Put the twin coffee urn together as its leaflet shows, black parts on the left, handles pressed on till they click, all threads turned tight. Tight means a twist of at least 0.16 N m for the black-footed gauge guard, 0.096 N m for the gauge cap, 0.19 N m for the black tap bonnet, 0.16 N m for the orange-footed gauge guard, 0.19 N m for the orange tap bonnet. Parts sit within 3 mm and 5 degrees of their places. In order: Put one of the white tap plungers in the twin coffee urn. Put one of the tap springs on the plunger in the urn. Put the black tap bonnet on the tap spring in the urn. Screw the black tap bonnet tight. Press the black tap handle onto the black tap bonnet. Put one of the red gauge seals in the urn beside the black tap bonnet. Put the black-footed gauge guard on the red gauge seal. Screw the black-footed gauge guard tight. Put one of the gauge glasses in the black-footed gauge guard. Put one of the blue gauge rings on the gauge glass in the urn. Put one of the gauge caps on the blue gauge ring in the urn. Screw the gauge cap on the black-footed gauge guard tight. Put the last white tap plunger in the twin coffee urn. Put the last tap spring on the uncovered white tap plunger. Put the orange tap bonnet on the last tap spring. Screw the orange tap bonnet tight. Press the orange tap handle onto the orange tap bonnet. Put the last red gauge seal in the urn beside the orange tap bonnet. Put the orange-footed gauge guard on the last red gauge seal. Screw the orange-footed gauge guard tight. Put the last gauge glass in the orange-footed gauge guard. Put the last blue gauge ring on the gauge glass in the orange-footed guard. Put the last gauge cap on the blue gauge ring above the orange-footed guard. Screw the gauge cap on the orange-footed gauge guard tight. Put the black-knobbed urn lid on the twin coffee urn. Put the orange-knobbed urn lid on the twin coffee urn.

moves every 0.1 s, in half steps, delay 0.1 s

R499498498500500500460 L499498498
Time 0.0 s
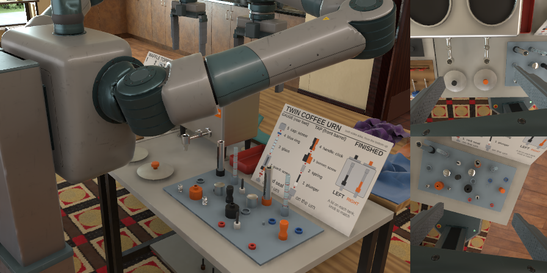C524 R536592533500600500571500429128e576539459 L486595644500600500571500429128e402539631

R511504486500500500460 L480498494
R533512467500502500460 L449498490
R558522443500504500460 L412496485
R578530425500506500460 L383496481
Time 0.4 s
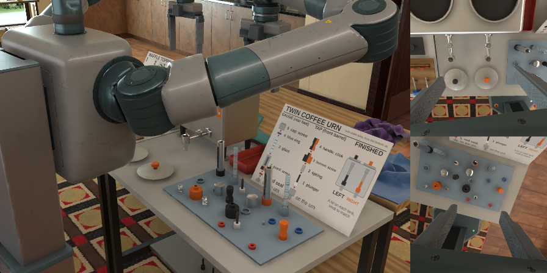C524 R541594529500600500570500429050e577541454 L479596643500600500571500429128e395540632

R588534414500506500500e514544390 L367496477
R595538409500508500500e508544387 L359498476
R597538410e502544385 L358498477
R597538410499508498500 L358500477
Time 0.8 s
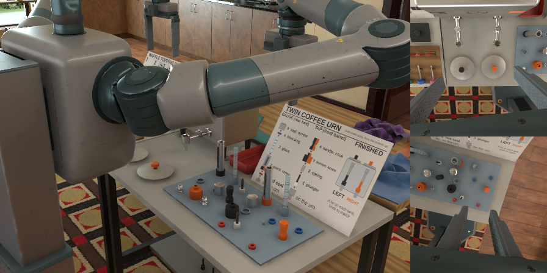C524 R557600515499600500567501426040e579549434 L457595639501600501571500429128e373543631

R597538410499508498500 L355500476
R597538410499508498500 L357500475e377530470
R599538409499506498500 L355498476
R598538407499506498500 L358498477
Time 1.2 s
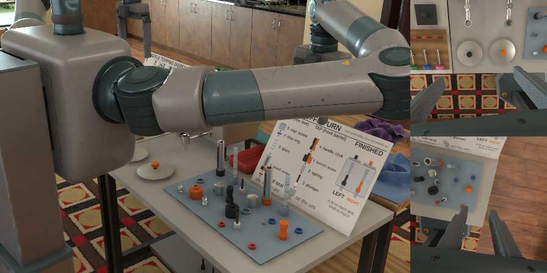C524 R571606502499600500565501424040e578555421 L436595636501600501571500429128e356548628

R598538407501508497500 L366500480
R597538410501508497500e476530423 L382500481
R592536417e477522436 L412498485
R581532426499506498500e481514454 L449498490
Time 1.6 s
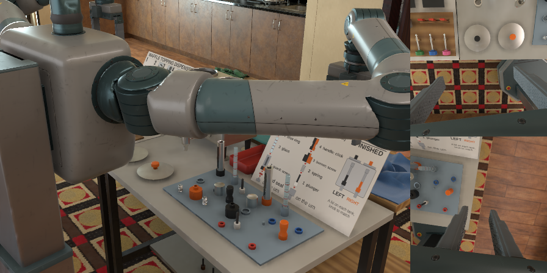C524 R588612487500600501561501421040e574561406 L415595633501600500571500429128e337555621

R558524445
R534512469
hold
hold
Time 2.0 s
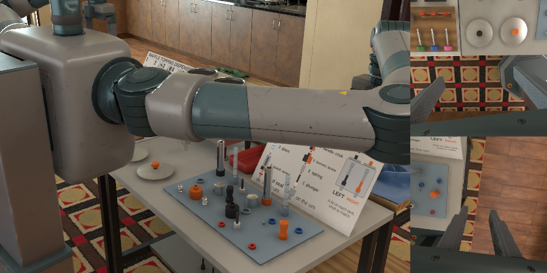C524 R597616479500600500560501420040e571564399 L411595632500600500571500429128e332558619

hold
hold
hold
hold
L497498499
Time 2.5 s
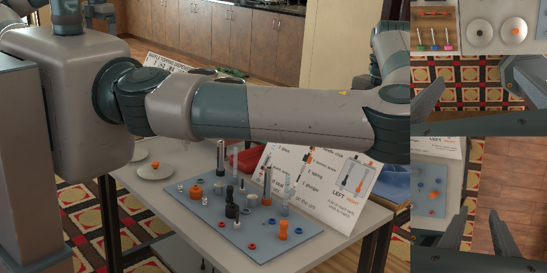C524 R597616479500600500560500420040e571564399 L411595632500600500571500429128e332558619

hold
R497496497 L497496497
hold
hold
hold
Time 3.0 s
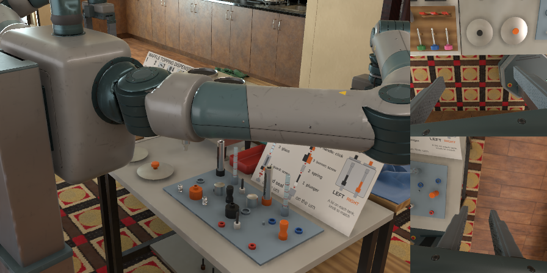C524 R597616479500600500560500420040e571563399 L411595632500600500571500429128e332558619

hold
B500503500
B500510500
B500519500
B499529500
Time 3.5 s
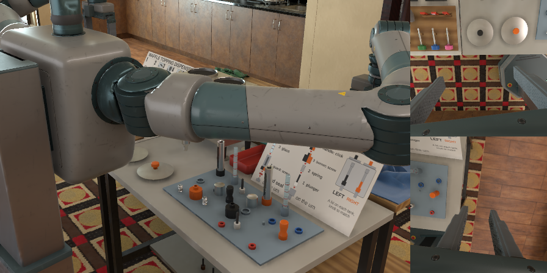C524 R596616480500600501560501420040e568563402 L409595633500600500571500429128e329558622

B499539500
B499547500
R495496502 L495502502 B499553501
B499559501
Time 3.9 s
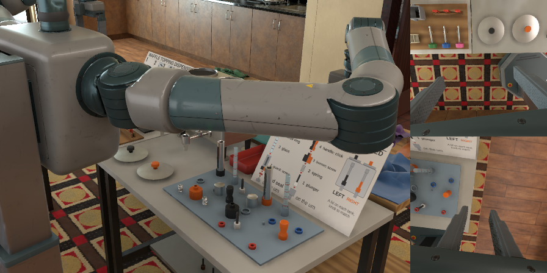C524 R582616493500600500560500420040e554563416 L395595646500600500571500429128e315558635

B499563500
B499566500
B499567501
B499567501
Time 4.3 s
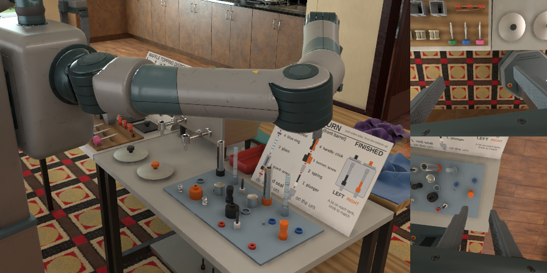C524 R562616513500600500560500420040e534563436 L375595666500600500571500430128e294558655

B499566500
B499563500
B499559500
B499553501
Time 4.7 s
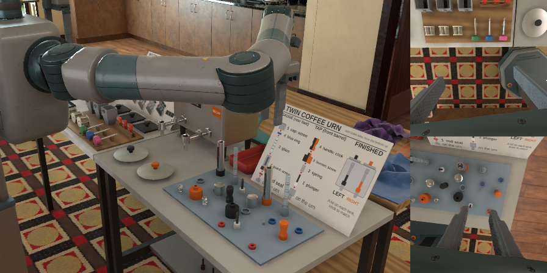C524 R541616533500600500560500420040e514563455 L354595686500600500571500430128e274558674

B499546501
B499538500
B499529500
B499520500
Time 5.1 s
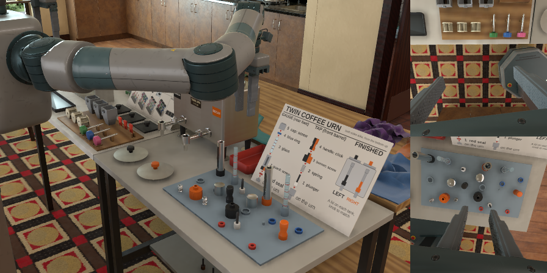C524 R528616546500600500560500420040e503563465 L341596698500600500571500430128e263558684

B500510500
hold
hold
hold
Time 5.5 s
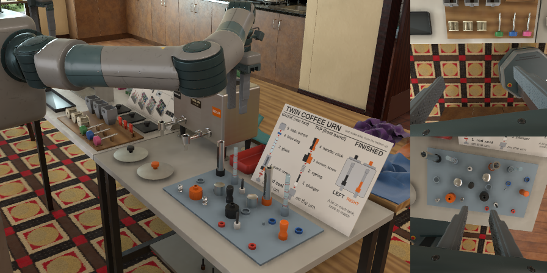C524 R524616549500600500560500420040e499564469 L337595702500600500571500430128e259558688

hold
hold
R501514513500500500492
R508536527
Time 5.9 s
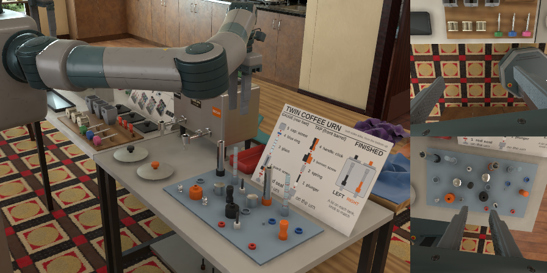C524 R525616549500600500560500420040e499564469 L338595701500600500571500430128e259558688

R516566545
R520588559
R523602564
R520608563
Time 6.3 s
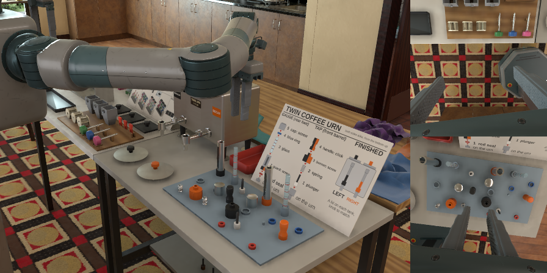C524 R527625556500600500560500420032e502565475 L338595701500600500571500430128e259558688

R518612558
R515618548e519534555
R513622538e514536551
R511626530
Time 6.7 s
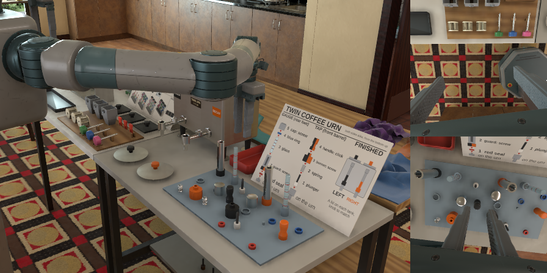C524 R531647567499600500560500420032e506572487 L338595702500600500571500430128e259558688

R508628523
R505628515
R502616510
R502596504
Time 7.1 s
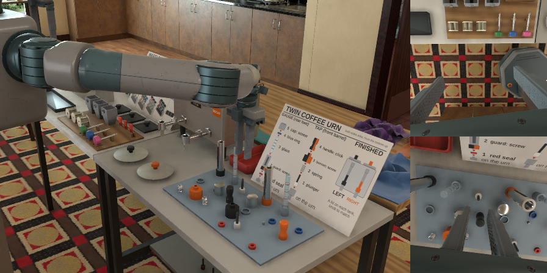C524 R532668571499600500560500420032e507580493 L338595702500600500571500430128e259558688

R500562500
hold
hold
hold
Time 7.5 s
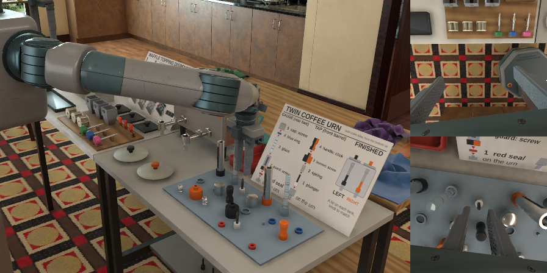C524 R532678571500600500560500420032e507584494 L338595701500600500571500430128e259558688

hold
R499520498
R499542498
R499554498
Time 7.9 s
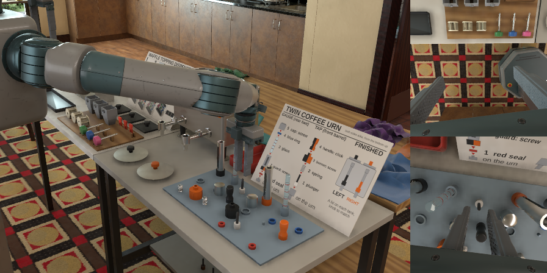C524 R532680571500600500560500420032e507585495 L338595701500600500571500430128e259558688

R501550497
R501540497e500514515
R499532498
R499520498
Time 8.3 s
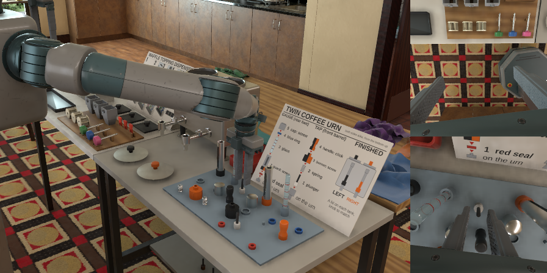C524 R533688571500600500560500420032e507588496 L338595702500600500571500430128e259558688

hold
R499502498
hold
R497498499500500500468
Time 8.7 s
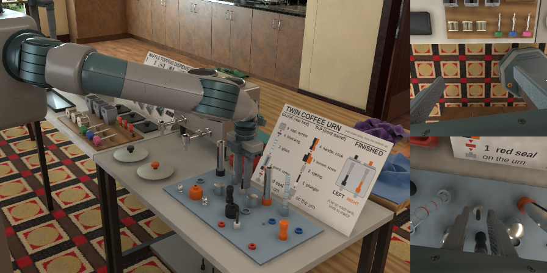C524 R533691571500600500560500420032e507589497 L338595702500600500571500430128e259558688

hold
hold
hold
R499494498
R499468498
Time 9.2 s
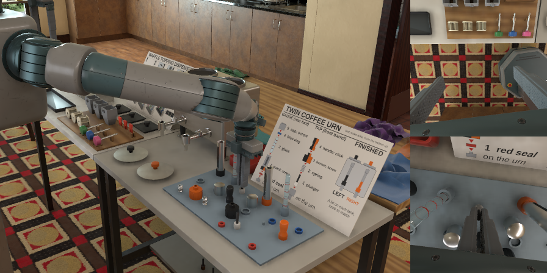C524 R533691571500600500560500420007e507589497 L338595702500600500571500430128e259558688

R499436498
R500400500
R496378502
R491366509
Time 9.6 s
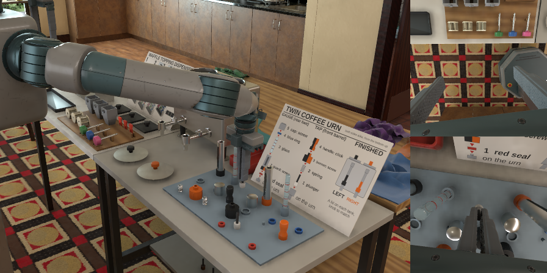C524 R533682571500600500560500420007e507585495 L338595702500600500571500430128e259558688

R482366515e504446500
R467374535
R453388552
R436412573
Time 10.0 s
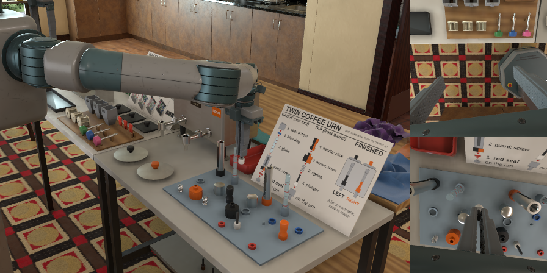C524 R529658575500600501560500420007e508575494 L338595701500600500571500430128e259558688

R427434586
R418460599
R415480603e510492599
R411496604e506496605
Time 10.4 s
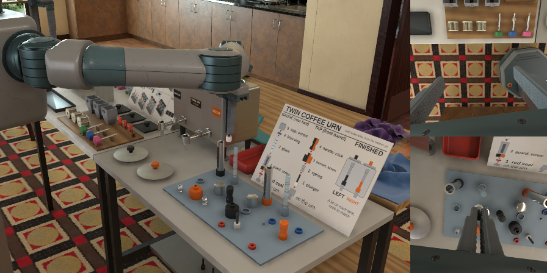C524 R517648590500600500560500420007e509572507 L338595702500600500571500430128e259558688

R411502604e501500609
R412506606e497504614
R412506606e491504616
R412506606
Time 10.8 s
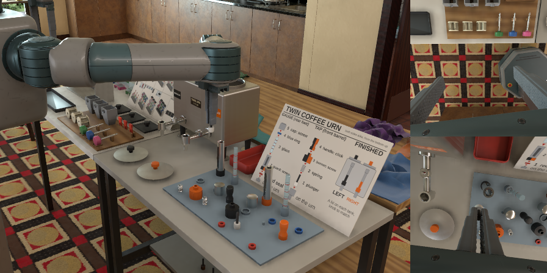C524 R504648605500600500560500420007e510572521 L338595702500600500571500430128e259558688

R411506604
R411506604
R411506604
R411506604
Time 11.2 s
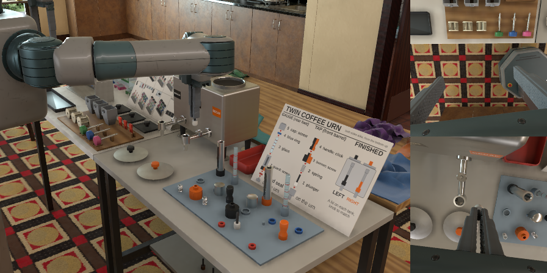C524 R488649626500600499560500420007e505573545 L337595702500600500571500430128e259558688

R411506604
R412508606
R414510605
R413516603
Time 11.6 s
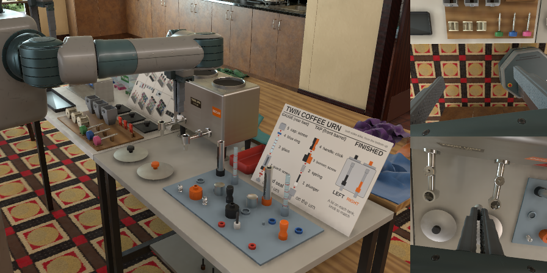C524 R475651641500600499560500420007e499574560 L337595702500600500571500430128e259558688

R417524597
R430538582
R447546562
R468536536
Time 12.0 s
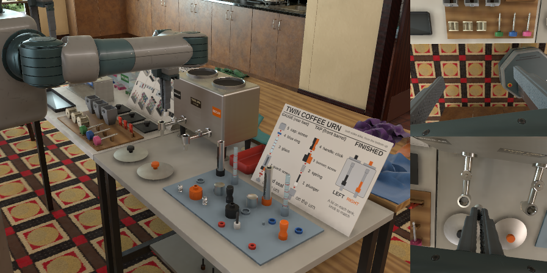C524 R460656660500600499560499420007e486579581 L337595702500600500571500430128e259558688

hold
hold
hold
hold
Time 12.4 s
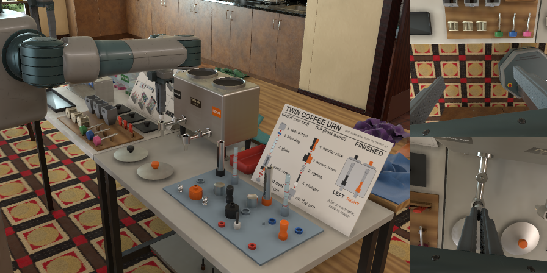C524 R457660663500600500560500420007e485581583 L338595702500600500571500430128e259558688

hold
hold
R500498496
hold
R502498495
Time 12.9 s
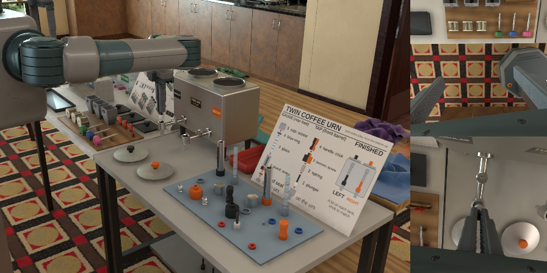C524 R457660663500600500560500420007e485581583 L337595702500600500571500430128e259558688

hold
hold
hold
R498504496
R497512497502498499500e493502510
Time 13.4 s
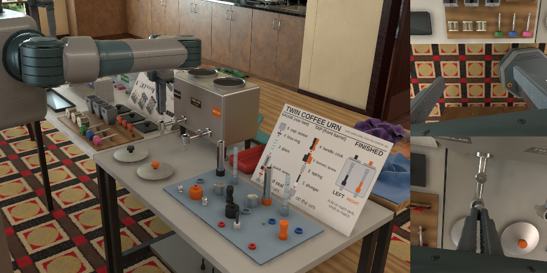C524 R457660663500600500560500420007e485581582 L337595702500600500571500430128e259558688

R497522499
R497526499
R499534498
R499538498
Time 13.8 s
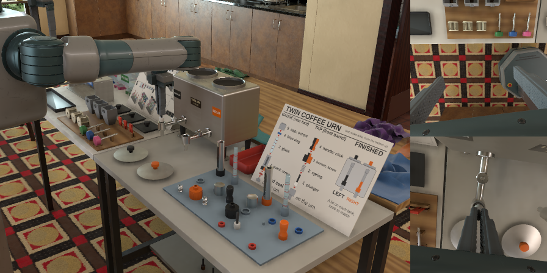C524 R457663663500600501561500421007e484581583 L337595702500600500571500430128e259558688

R501536497
R500528496
R500516496
hold
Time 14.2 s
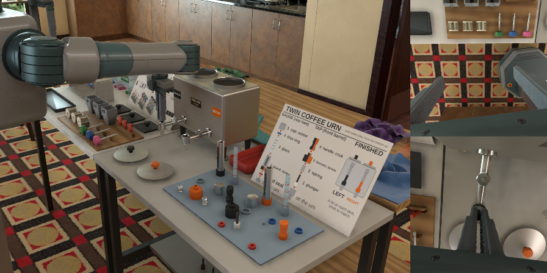C524 R457669663500600501561501421007e484585583 L337595702500600500571500430128e259558688

hold
hold
hold
R500498496500500500513
hold
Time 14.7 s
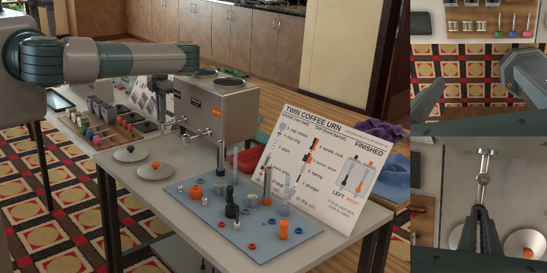C524 R457670663500600501561501421007e484585583 L337595702500600500571500430128e259558688

hold
hold
R499482498
R499454498
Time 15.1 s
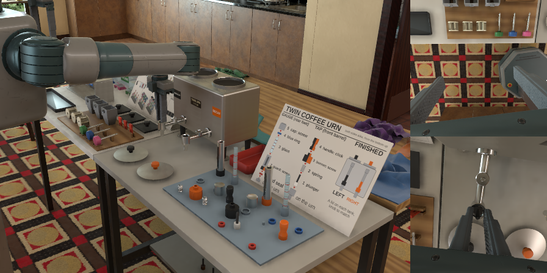C524 R457669663500600501561500421020e484585583 L338595702500600500571500430128e259558688

R500422491500500500515
R504400480
R512412453
R521450420
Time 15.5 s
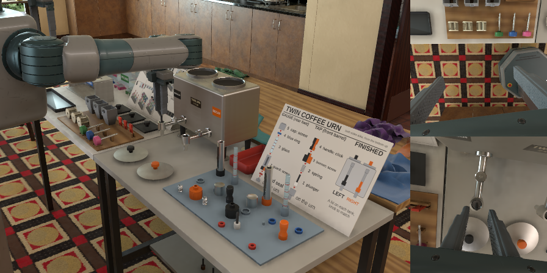C524 R457658661500600501561500421035e486580582 L337595702500600500571500430128e259558688

R527494391
R532524378
R531540376
R531546376
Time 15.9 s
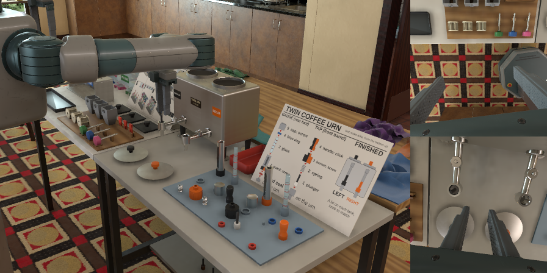C524 R463657642501600501561501421035e497577564 L338595702500600500571500430128e259558688

R530546377
R529548375
R531546374
R531546376
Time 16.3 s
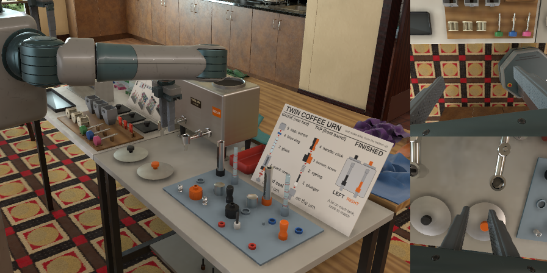C524 R467664624501600501561501421035e503581551 L337595702500600500571500430128e259558688

R531548376e525514390
R531548376e519514388
R530546377
R529546375
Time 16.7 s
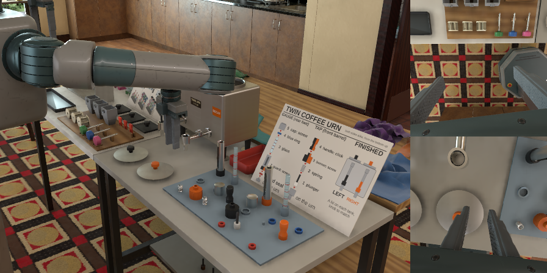C524 R473673601500600501561501421035e508584526 L337595702500600500571500430128e259558688

R530548377
R531550376
R527550386
R523552406
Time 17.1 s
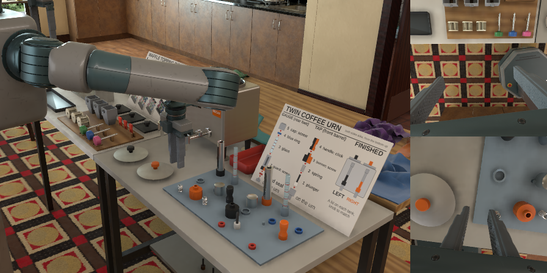C524 R478681584500600501561501421035e509587511 L338595702500600500571500430128e259558688

R516544433
hold
hold
R500502496
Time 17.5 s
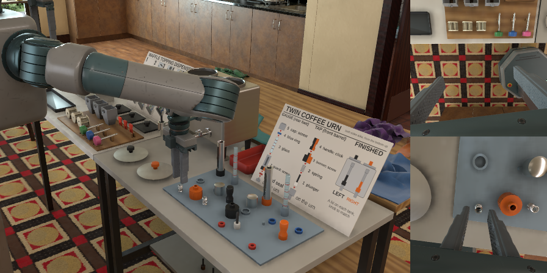C524 R481687573500600501561501421035e507589498 L338595701500600500571500430128e259558688

hold
hold
R498520496
R497538497498500501500
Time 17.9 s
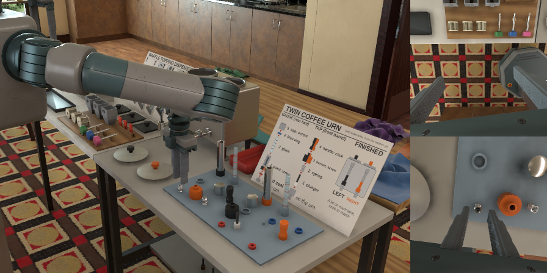C524 R481688573500600501561500421035e507589498 L338595702500600500571500430128e259558688

R497546497
R497540499e499516518
R499524498
hold
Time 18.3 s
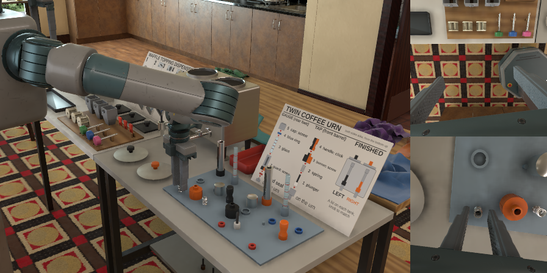C524 R480695573500600500561500421035e507593500 L338595702500600500571500430128e259558688

hold
hold
R499500498500500500465
hold
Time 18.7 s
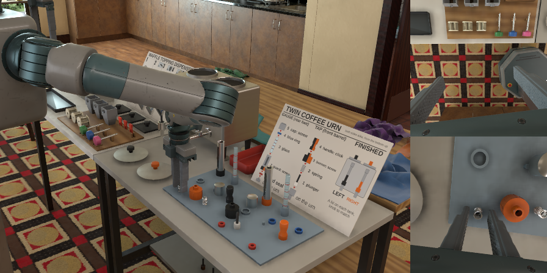C524 R480696573500600500561500421020e507593500 L338595702500600500571500430128e259558688

hold
hold
R499492498
R499466498
R499436503
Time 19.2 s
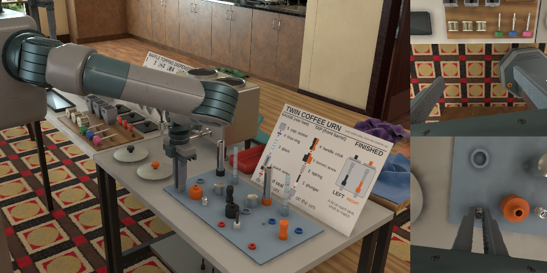C524 R480694573500600500561500421015e507592500 L338595702500600500571500430128e259558688

R493408519
R487396543
R479408575
R474428602e510474610
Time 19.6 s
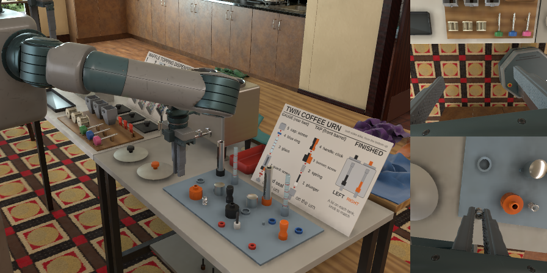C524 R479679579500600500561500421015e508586504 L338595701500600500571500430128e259558688

R469448620e506482629
R466456628e499486637
R465462630e490488638
R465462630
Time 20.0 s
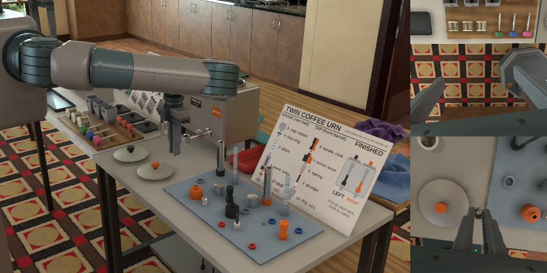C524 R474672597500600499561500421015e509584520 L338595702500600500571500430128e259558688

R465464630
R465462630
R467464629
R467464629
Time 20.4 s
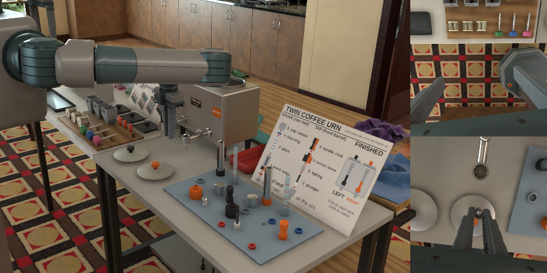C524 R468666620500600499561499421015e506582542 L337595702500600500571500430128e259558688

R467464629
R467462629
R465462630
R466466628
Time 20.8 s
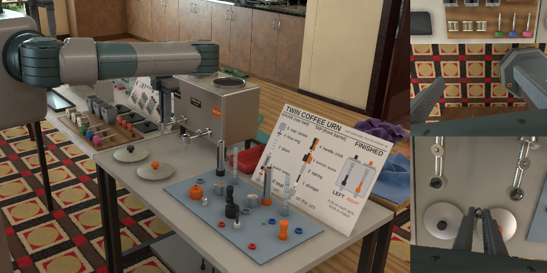C524 R463660642500600499561499421015e498580563 L337595702500600500571500430128e259558688

R470480613
R476494592
R484502558
hold
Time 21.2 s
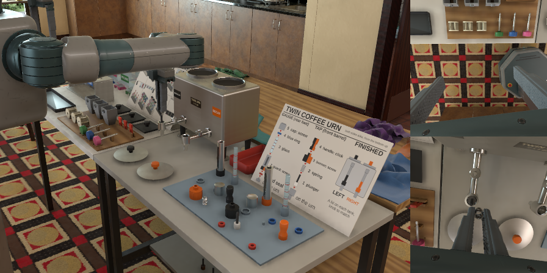C524 R457657662500600499561499421015e485579582 L337595702500600500571500430128e259558688

hold
hold
hold
hold
